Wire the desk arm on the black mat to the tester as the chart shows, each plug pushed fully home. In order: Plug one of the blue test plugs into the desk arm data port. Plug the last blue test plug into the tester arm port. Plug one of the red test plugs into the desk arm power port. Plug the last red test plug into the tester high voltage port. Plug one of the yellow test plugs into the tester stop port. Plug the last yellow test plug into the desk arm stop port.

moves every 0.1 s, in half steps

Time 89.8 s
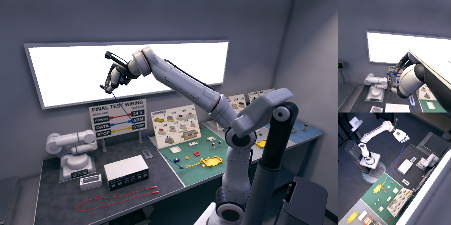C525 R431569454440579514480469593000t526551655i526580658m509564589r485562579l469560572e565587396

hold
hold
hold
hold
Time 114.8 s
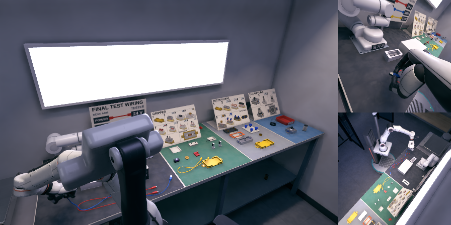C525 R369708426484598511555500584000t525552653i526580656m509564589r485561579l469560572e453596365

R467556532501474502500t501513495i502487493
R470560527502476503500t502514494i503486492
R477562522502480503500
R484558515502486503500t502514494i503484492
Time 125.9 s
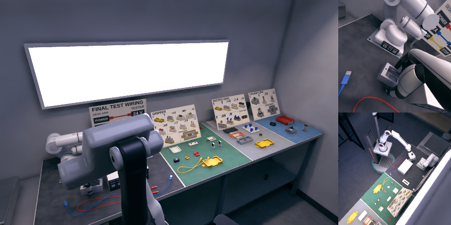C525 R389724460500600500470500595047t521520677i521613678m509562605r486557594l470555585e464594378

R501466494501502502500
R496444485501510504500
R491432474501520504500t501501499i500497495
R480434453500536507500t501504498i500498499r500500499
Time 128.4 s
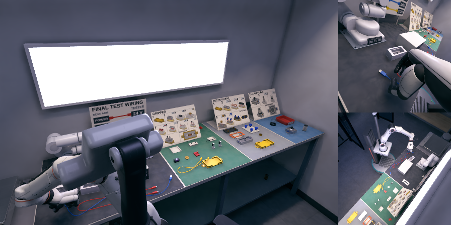C525 R371720424484598513562500579008t525545654i525588657m509562605r486557593l470556584e447599366

hold
R496502511500508500500
R489506518500514500500
R482518526500518500500
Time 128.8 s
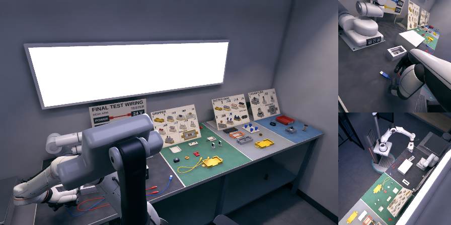C525 R369721427485598514567500574008t525545654i525588657m509562605r486557593l470556584e444601367

R478526531500522500500
R482534526500518500500
R490538517501512502500
R499536508
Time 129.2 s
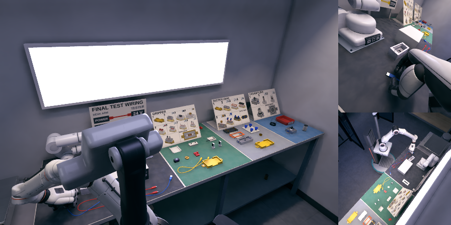C525 R365728432487598516576500565008t525545654i525588657m509562605r486557593l470556584e434609372

R500526503
R502516499
R502506499
R503504500
hold
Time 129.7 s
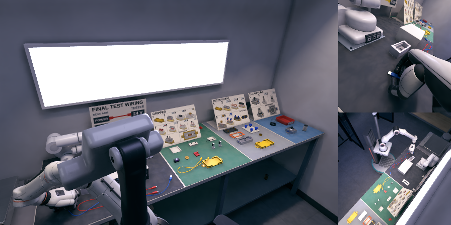C525 R365732432486598516576500565008t525545654i525588656m509562605r486557593l470556584e433610372

Rt500505501i501496501
hold
R503500500i500495500
R504494499t500503500i500495500
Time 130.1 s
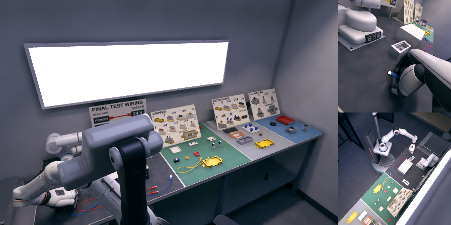C525 R365732432486598516576500565002t525550655i526584657m509562605r486557593l470556584e433610372

R504484499i500495500
R503472500t500500499i500497499
R502464499t501507496i502492495m500500496r500501497l500500497
R502462499t502513493i503487492r500500496l501500496
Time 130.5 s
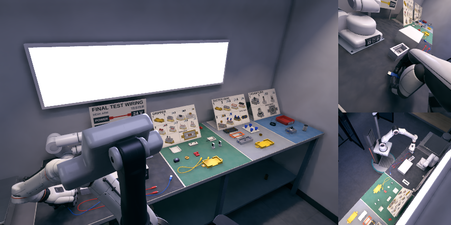C525 R365726432486598516576500565000t525551654i526581656m509562603r486557592l470556583e435608372

R503468500t502515493i503486492m500500495r500500496l501501496
R503478500t501516493i502485492m500500495r500500496l501501496
R503488500r500500496
Rt502516493m500500496r500501496l500501497
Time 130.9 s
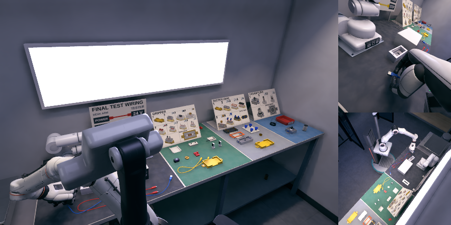C525 R365722432486598516576500565000t524551654i526581656m509562597r486557586l470557578e437607371

Rm500500496r500501496l500501497
hold
Rm500500496r499501496l500501497
R504494502500502500500t502515493m500501496l500501497
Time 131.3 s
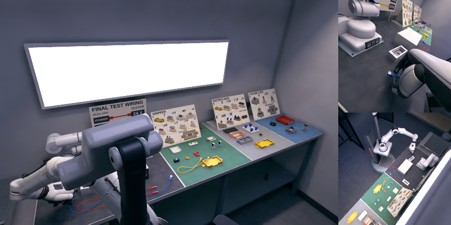C525 R365722432486598516576500565000t525552654i526581656m509562592r486558582l469558574e437607371

R506480508500506500500
R510466523500510500500m500502498r500502498l500501499
R519460548500516500500
R524464572501522502500
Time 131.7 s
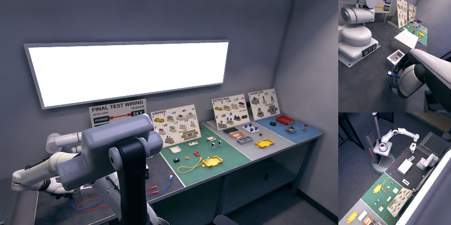C525 R367715440488598518582500557000t525552654i526581656m509564589r486560580l469559573e438607373

R527476587501524502500
R527488592502524499500
R520502587502522499500
R512514573503518500500
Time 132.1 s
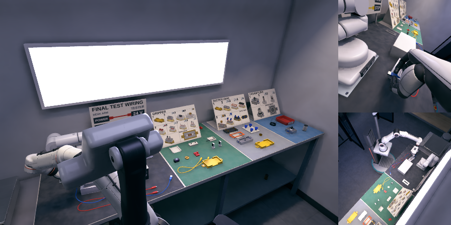C525 R372714459491598520591499542000t525552654i526581656m509564589r486560580l469559573e435612383

R503520555503512500500
R499522536503506500500
R499514516503504500500
R501506504
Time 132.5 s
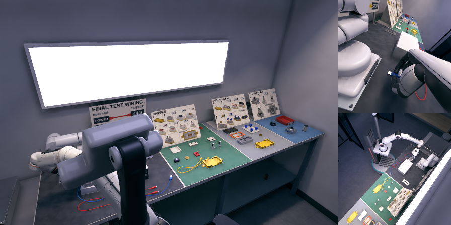C525 R371718466493598521593499538000t525552654i526581656m509564589r486560580l469559573e431618388

R500498500501500502500
hold
hold
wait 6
R497498512
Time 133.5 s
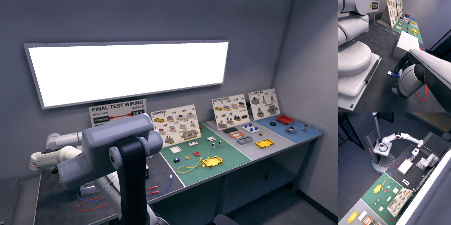C525 R371718466492597521593499538000t525552654i526581656m509564589r486560580l469559573e431618388

R491500524502498499500
R486504535
R482510539503498498500
R485522534
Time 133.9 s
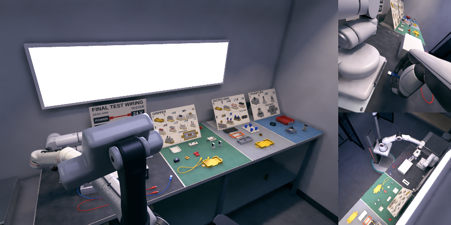C525 R367720474494597522592497539000t525552654i526581656m509564589r486560580l469559573e428625392

R491532522502498499500
R497530512
R498522507
R499510506
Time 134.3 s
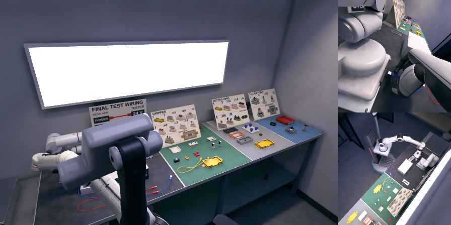C525 R366727477494597523592496539000t525552654i526581656m509564589r486560580l469559573e425631394

R501502504
R499498506
R497498510
R497498510
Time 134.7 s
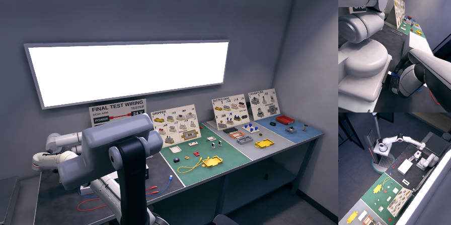C525 R365727479494597523592496539000t525552654i526581656m509564589r486560580l469559573e424632395

R499498506
hold
R501496502
hold
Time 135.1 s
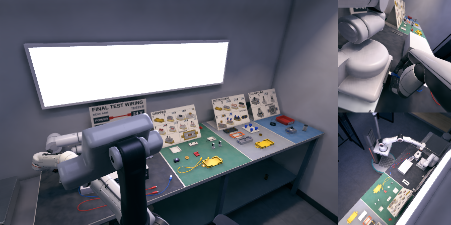C525 R365727479494597523592496539000t524552654i526581656m509564589r486560580l469559573e424633396

R501498502
hold
R498496504501504502500
R496496508501508502500
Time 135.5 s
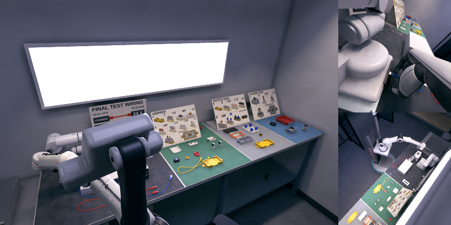C525 R365727479494597523592497538000t524552654i526581656m509564589r486560580l469559573e424634396

R496498511500508500500
R496498511
R496496511500502500500
R497496512
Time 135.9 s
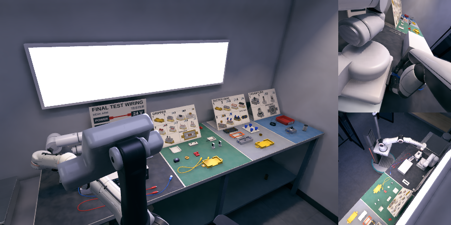C525 R364727480495597523594496534000t523552654i526582656m509564589r486560580l469559573e422638397

R494498512500506500500
R496496511501512502500
R497496510501502502500
R499496508500492500500
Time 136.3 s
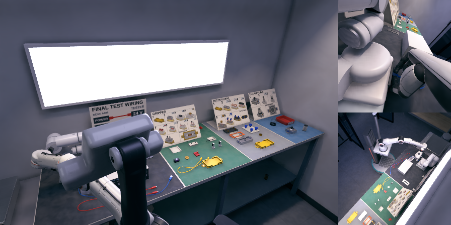C525 R363727482496597524595497531000t522553653i526582656m509564589r486560580l469559573e421641398

R500496507500492500500
R499496506
hold
hold
R498496507
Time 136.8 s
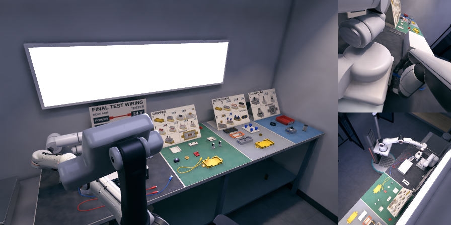C525 R363727482495597524594497533000t522553653i526582656m509564589r486560580l469559573e422640398

R497496510
hold
hold
R499496506500496500500
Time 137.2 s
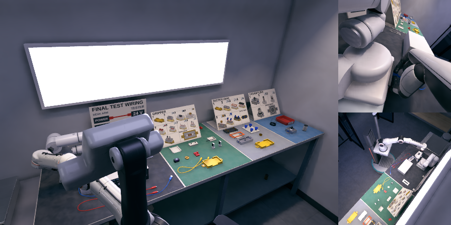C525 R363727482495597524595497532000t522553653i526582656m509564589r486560580l469559573e422640398

R500496503499494498500t504510495i503487494
R501496502t501504498i501495498
Rt499500500i500501500
Rt499499500
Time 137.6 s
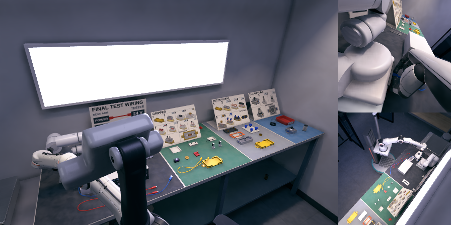C525 R363727482495597523594496535000t521552653i526583657m509564589r486560580l469559573e422639398

Rt500498500i499501500
Rt501497500i500502500
Rt501496500i500503499
Rt501498500
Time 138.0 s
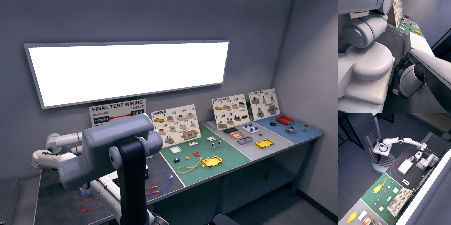C525 R363727482495597523594496535005t522549653i525586657m509564589r486560580l469559573e422639398

Rm500499505r500498503l500499502
Rt502499501m500498510r500497509l501497507
R503496500m500497511r500498508l501498505
R504488495m500500508l502497505
